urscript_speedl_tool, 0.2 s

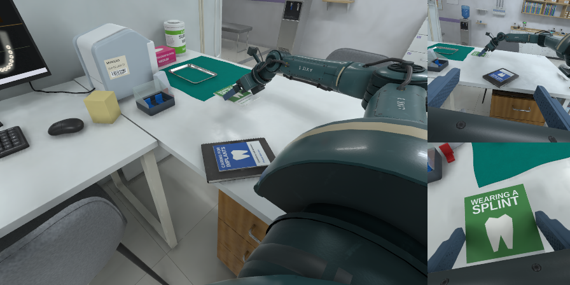R 87 346 712, -50 70 51, 71 0 70, 104. L -273 161 79, 64 7 77, 76 11 -64, 110. Camera 1216, 0 64 77, 100 0 0

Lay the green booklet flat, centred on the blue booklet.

speedl(in_tool([-0.043, -0.172, -0.101, 0.50, 0.00, -0.52]), a=5) # right
rq_move(37) # right
speedl(in_tool([0.000, 0.000, 0.000, 0.00, 0.00, 0.00]), a=5) # left
rq_move(0) # left
